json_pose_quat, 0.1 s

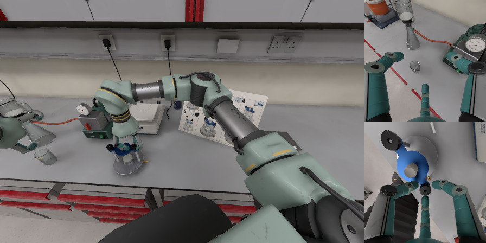R 493 23 138, 0 0 -100, 10 -99 0, 34, tips 0 -25 146, 22 12 146, -21 13 146. L 614 357 247, 80 19 -57, 48 -77 41, 100, tips 0 58 147, 50 -29 147, -50 -29 147. Base. Head -24 40. Camera 104 -32 552, 70 -31 -64, -41 -91 0
{"right": {"position": [0.493, 0.023, 0.138], "rotation": [0.001, 0.999, 0.052, 0.002], "gripper": 0.034, "thumb": [0.000, -0.025, 0.146], "index": [0.022, 0.012, 0.146], "middle": [-0.021, 0.013, 0.146]}, "left": {"position": [0.614, 0.357, 0.247], "rotation": [0.065, 0.824, 0.329, 0.457], "gripper": 0.100, "thumb": [0.000, 0.058, 0.147], "index": [0.050, -0.029, 0.147], "middle": [-0.050, -0.029, 0.147]}, "base": [0.000, 0.000, 0.000], "head": [-0.419, 0.697]}

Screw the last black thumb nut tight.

{"right": {"position": [0.493, 0.023, 0.136], "rotation": [0.000, 0.920, 0.391, 0.002], "gripper": 0.028, "thumb": [0.000, -0.022, 0.147], "index": [0.018, 0.010, 0.147], "middle": [-0.018, 0.011, 0.147]}, "left": {"index": [0.050, -0.029, 0.146], "middle": [-0.050, -0.029, 0.146]}}
